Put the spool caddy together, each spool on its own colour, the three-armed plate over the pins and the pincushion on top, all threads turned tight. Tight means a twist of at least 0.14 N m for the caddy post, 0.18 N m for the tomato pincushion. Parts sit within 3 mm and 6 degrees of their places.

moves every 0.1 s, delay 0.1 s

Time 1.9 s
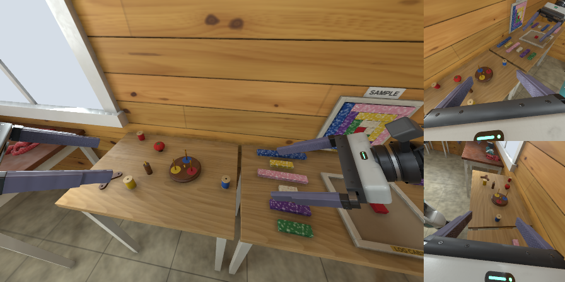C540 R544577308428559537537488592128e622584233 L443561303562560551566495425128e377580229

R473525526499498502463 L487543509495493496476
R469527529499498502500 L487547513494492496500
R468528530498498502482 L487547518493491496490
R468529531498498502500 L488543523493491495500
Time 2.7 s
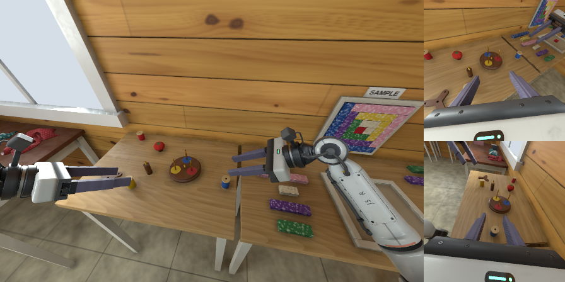C540 R518599331422557528531495595049e601594251 L434596317557563552579475444088e387592218

R468529531499498502483 L496517519488496510494
R468528531499498502500e463501520 L496516519487495511500
R470527529499499502485 L497515519487495512495
R476522523499499502500 L498512519488496511500
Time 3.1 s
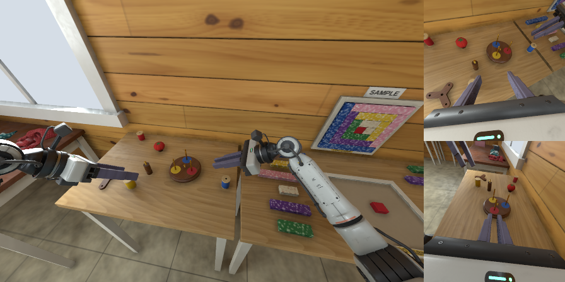C540 R504612344420555524527498596015e586594261 L432604326544579543586476455076e377580232

R482517518 L499510518490497509500e488456540
R487512514500500501500 L497509515491497508494e495467534
R493507508 L497506513493497506500e503485530
R497503504 L498505512494498505500e509506525
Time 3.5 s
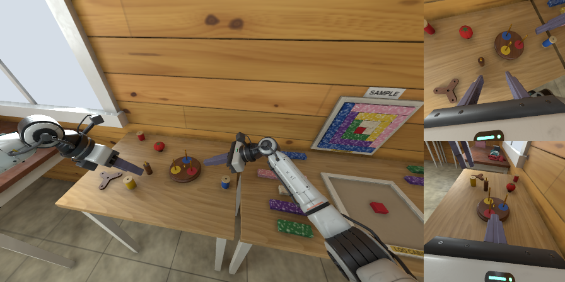C540 R495620352418553522526500597000e576592267 L430609333529591531591483463065e371561250

R498501503 L500505511495498505500e515519525
R498501502 L501505512494498505494e519523527
R499501501 L500506517491497507500e527523537
L500506523489497510493
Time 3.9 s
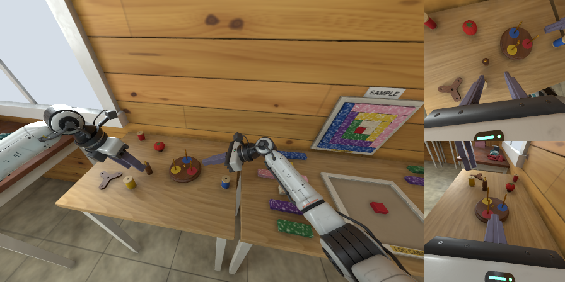C540 R494621354418553522526500597000e574591268 L430611339521595523594487468059e377567262

L502505527488497512500e538505551
L502504527488496511500e535491548
L501502521491497509500e526487535
R500500500 L500501514495498506500e517490521
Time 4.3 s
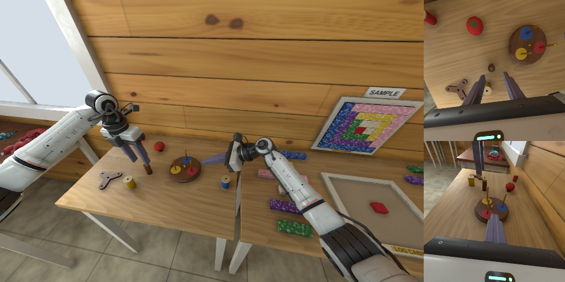C540 R494621354418553522526499597000e574591268 L430614349505600505597496474052e392570283

L499500507498499503500e508495509
hold
hold
L501513499e495498497
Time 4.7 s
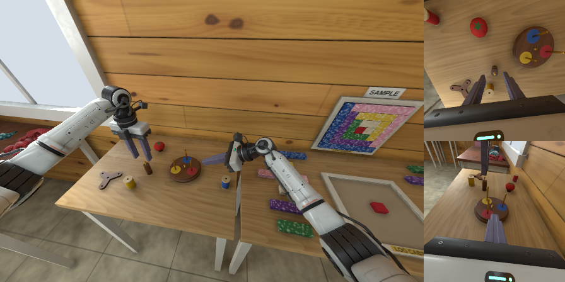C540 R494621354418553522526499597000e574591268 L430614353500600500597500476052e397567289

L501526499501499500489e494501495
L500530500e497506494
L501528500500500499500
L501524500
